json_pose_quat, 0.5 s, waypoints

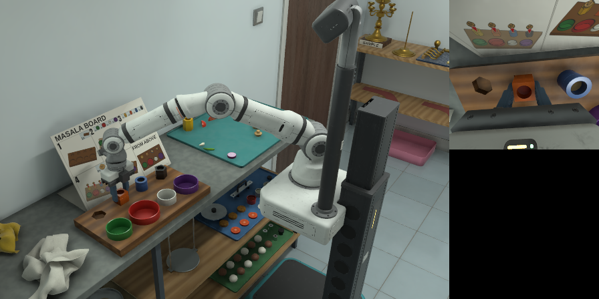R 533 529 59, 0 1 -100, -1 -100 -1, 40. Base. Camera -558 1334 1043, 52 -68 -52, -79 -61 1
{"arm": {"position": [0.533, 0.529, 0.059], "rotation": [0.004, -1.000, 0.005, 0.000], "gripper": 0.040}, "base": [0.000, 0.000, 0.000]}

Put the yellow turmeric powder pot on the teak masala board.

{"arm": {"position": [0.533, 0.529, 0.061], "rotation": [0.004, -1.000, 0.004, 0.000], "gripper": 0.054}}
